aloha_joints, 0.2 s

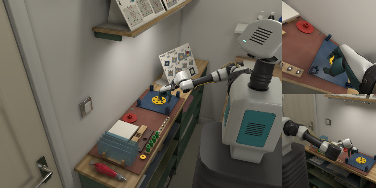R joints -25 73 107 39 -41 47, 404 -503 103, 0 1 -100, 97 -23 0, 19, tips 15 21 124, 15 68 126, 6 43 74, -10 40 66, -21 39 60. Torso joints 443. Base. Camera 192 762 970, 24 -81 -54, -96 -28 -1
[-0.437, 1.270, 1.865, 0.678, -0.717, 0.816, 0.20, 0.015, 0.021, 0.124, 0.015, 0.068, 0.126, 0.006, 0.043, 0.074, -0.010, 0.040, 0.066, -0.021, 0.039, 0.060, 0.443, 0.000, 0.000, 0.000]

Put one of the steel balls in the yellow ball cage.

[-0.578, 1.326, 1.997, 0.461, -0.733, 0.981, 0.16, 0.015, 0.024, 0.123, 0.015, 0.061, 0.124, 0.006, 0.043, 0.074, -0.010, 0.040, 0.065, -0.021, 0.039, 0.059, 0.443, 0.000, 0.000, 0.000]
